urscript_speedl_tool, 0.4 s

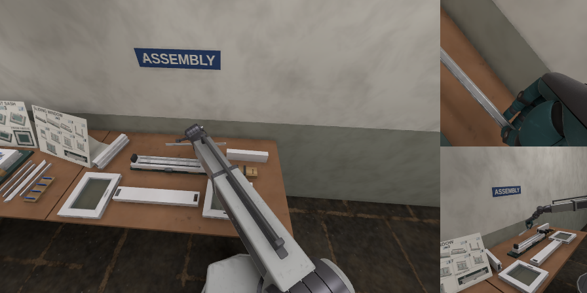R -143 745 699, 5 100 6, -17 -5 98, 3, tips 15 38 122, 24 59 122, 6 54 123, -8 29 68, -17 31 60. Base. Head 5 48. Camera 873, 0 74 67, 100 0 0

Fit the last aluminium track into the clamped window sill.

speedl(in_tool([0.209, -0.088, -0.060, -0.20, -0.04, 0.14]), a=5)
rq_move(255)
set_thumb([0.000, 0.000, 0.000])
set_index([0.000, 0.000, 0.000])
set_middle([0.000, 0.000, 0.000])
set_ring([0.000, 0.000, 0.000])
set_little([0.000, 0.000, 0.000])
set_base([0.000, 0.000, 0.000])
set_head([0.00, 0.00])
